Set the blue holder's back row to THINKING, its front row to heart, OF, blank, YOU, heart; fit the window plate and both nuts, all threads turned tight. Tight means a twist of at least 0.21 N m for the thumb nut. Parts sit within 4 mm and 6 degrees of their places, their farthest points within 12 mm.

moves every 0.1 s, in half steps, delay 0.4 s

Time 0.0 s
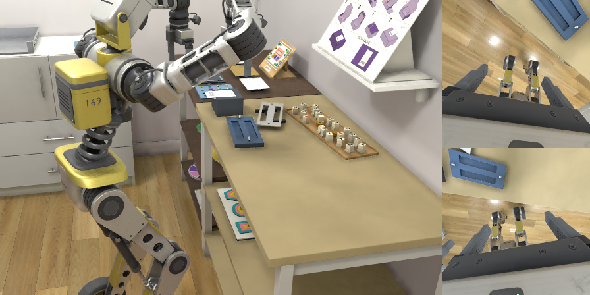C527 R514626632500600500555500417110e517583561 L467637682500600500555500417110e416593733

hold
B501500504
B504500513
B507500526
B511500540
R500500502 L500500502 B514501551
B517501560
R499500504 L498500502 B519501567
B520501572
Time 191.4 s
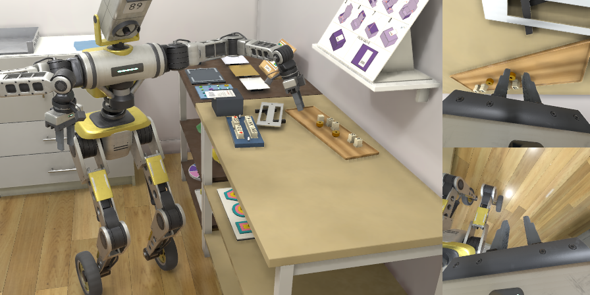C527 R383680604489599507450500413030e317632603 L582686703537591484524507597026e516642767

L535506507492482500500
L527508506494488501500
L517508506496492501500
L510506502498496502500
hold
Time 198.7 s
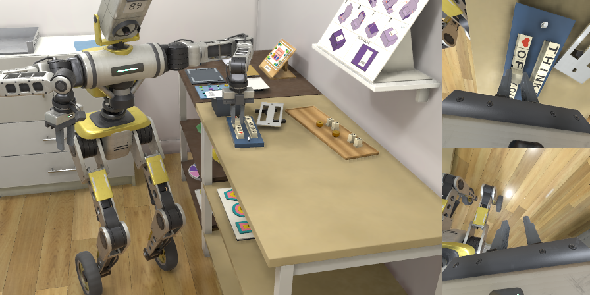C527 R383680604489599507450500413030e317631603 L518694684500600500599500512019e524640756

hold
hold
hold
L500500500500500500511
hold
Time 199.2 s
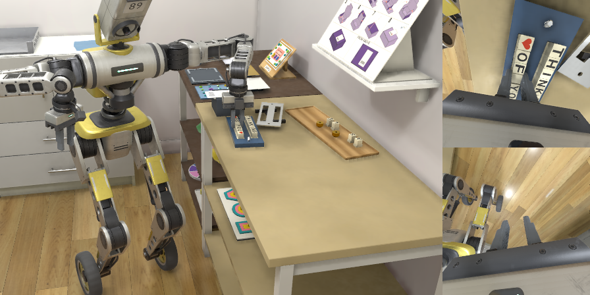C527 R383680604489599507450500413030e317631603 L518697684500600500599500512019e524640756

hold
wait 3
L500486500
L500472500
L500468500
L500472500
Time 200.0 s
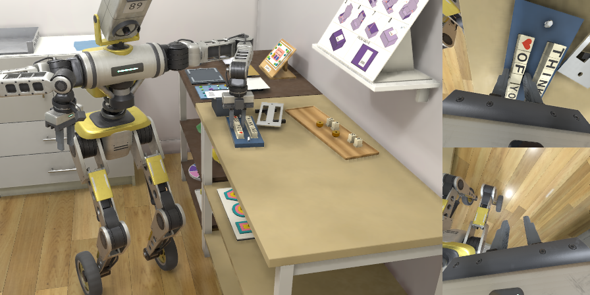C527 R383680604489599507450500413030e317631603 L518697684500600500599500512030e524640756

L502482500
hold
L500500500
hold
L502500500500500500540
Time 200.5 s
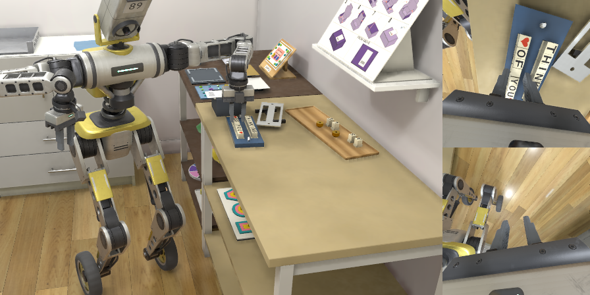C527 R383680604489599507450500413030e317631603 L518691684500600500599500512030e524639756

L508494510500502500540
L518488520500504500540
L532486533500508500538e480508531
Re498504500 L544488544500510500500e472514537
L557492552500512500500e467512540
L566496556500514500500e468508536
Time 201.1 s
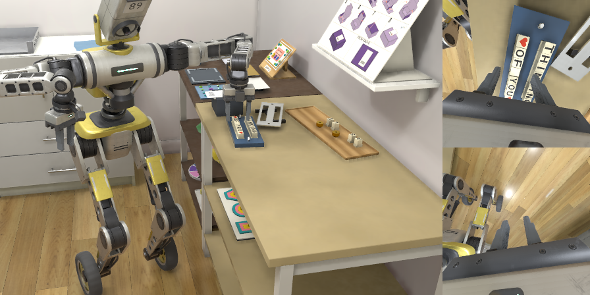C527 R383680604489599507450500413030e317631603 L519690685500600500599500511070e524639757

L570502557502514500500e474506529
L573504555500514500500e477504524
L570508557500514498500e477502524
L563512560500514498500e480504518
L549514559500512500500e480508516
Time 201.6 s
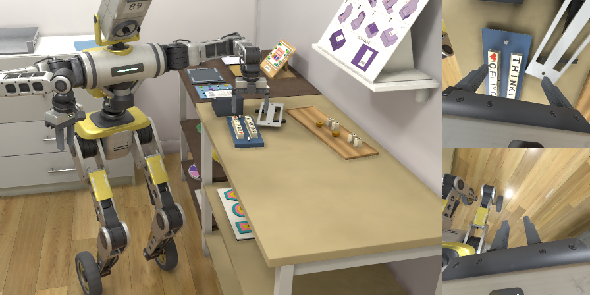C527 R383680604489599507450500413030e317632603 L532687697500600500600500501108e516642767

L534514554500510500500e478504520
L520514543500508498500e480500516
L512512531502506498500
L506510520
L502508509
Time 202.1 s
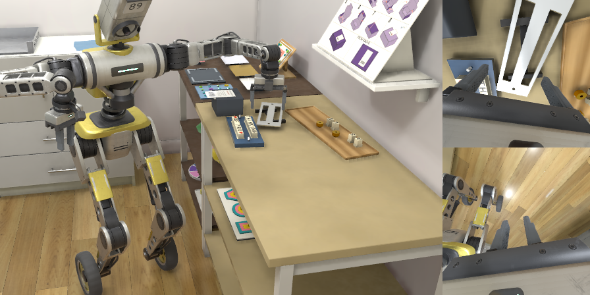C527 R383680604489599507450500413030e317632603 L550690713499600500599500489108e510643773

L499506504
hold
hold
hold
L500512498
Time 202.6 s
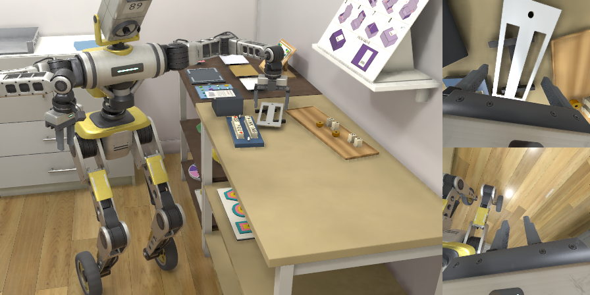C527 R383680604489599507450500413030e317632603 L553693721500600500599500484108e507643776

L503526496
L502528498
L500522500498502500500
L500512500
L500504500500500500500
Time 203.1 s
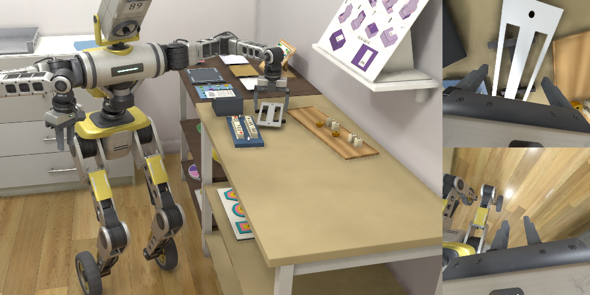C527 R383680604489599507450500413030e317632603 L553695721500600500599500485108e506643776

hold
hold
L500500500500500500472
hold
hold
hold
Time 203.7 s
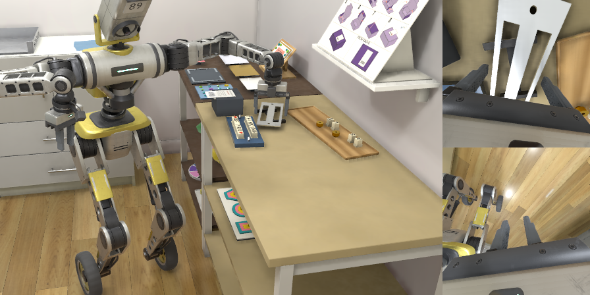C527 R383680604489599507450500413030e317632603 L553699720500600500599500484108e507643776

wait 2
L500482498
L500468490500498500500
L496464467500494500500
L492466439500492500500
L488470418500488500500
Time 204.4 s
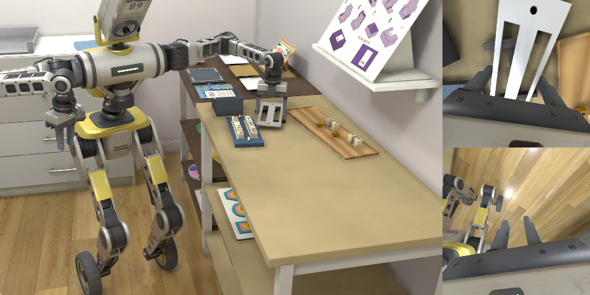C527 R383680604489599507450500413030e317632603 L553699720500600500599500484091e507643776

L482476409500486500500
L472480407500486500500
L459482410500484500500
L442488421500484500500
L427494436498484500500
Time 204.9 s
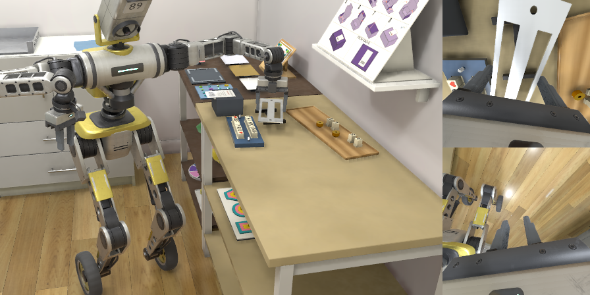C527 R383680604489599507450500413030e317632603 L552690709500600500600500490091e514641770

L425502456498486500500
L432508474500490500500
L447512487500492502500
L462512494
L478510498500498500500
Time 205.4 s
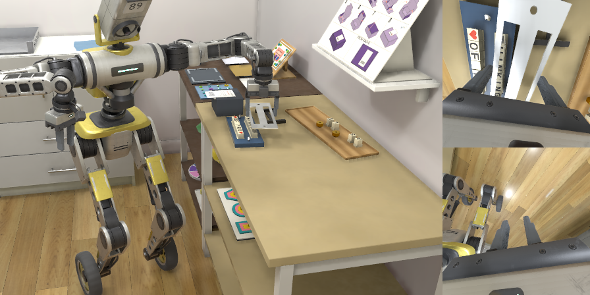C527 R383680604489599507450500413030e317632603 L538687686500600500600500505091e524639756

L488508500
hold
hold
L500500500
hold
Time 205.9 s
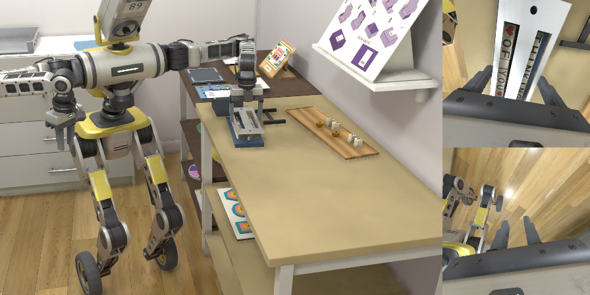C527 R383680604489599507450500413030e317632603 L525690682500600500599500511091e525639754

hold
L500506500
L500512500
L500514500
L500512500
L500512502
L500512500
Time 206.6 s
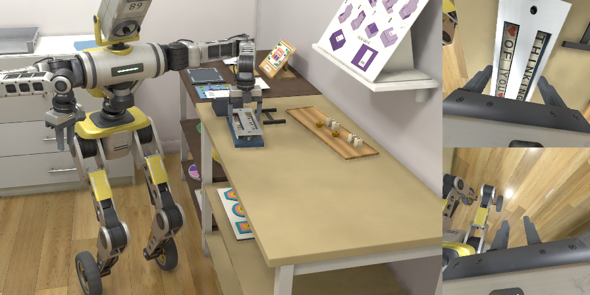C527 R383680604489599507450500413030e317632603 L525691682500600500599500512091e525639754

L500514500
L500514500
L500512500
L500510500
L500506500
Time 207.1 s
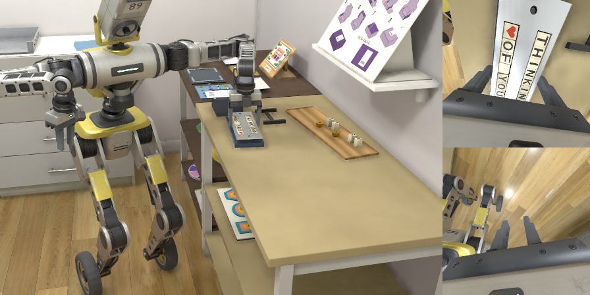C527 R383680604489599507450500413030e317632603 L525695682500600500599500511091e525640754

L500504500
hold
hold
L500500500500500500513
hold
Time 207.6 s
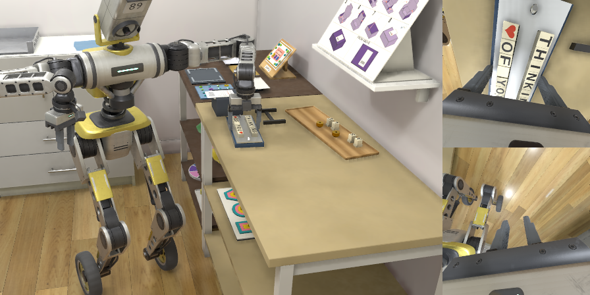C527 R383680604489599507450500413030e317632603 L525698682500600500599500511091e525640754

hold
hold
hold
hold
L500486500
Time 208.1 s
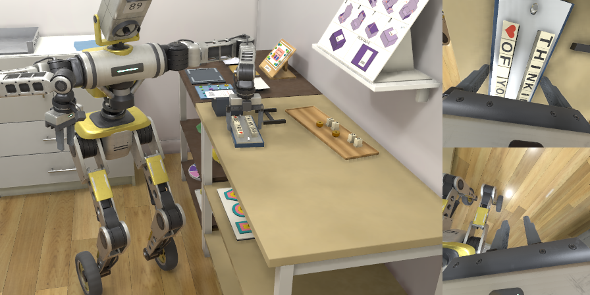C527 R383680604489599507450500413030e317632603 L525698682500600500599500512104e525640754

L500472500
L500466500
L500468500
L498480500
hold
L500500500
hold
